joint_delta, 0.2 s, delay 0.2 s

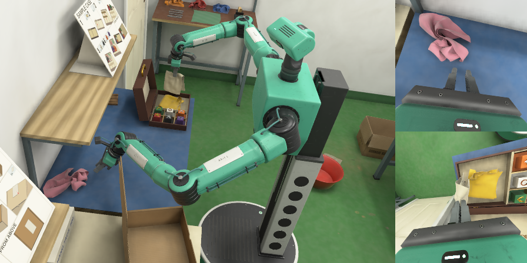R joints 110 74 -121 102 -97 82 -153, 532 -527 951, 0 -18 -98, -1 98 -18, 3. L joints 64 29 -79 78 40 -62 58, 779 165 833, 57 0 -82, 1 -100 1, 22. Torso joints 645. Base. Camera 417 1350 2007, -3 -79 -61, -99 -6 13

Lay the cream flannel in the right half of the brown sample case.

R518494469498504485502501 L501500500501501499500500 T498 B500500500
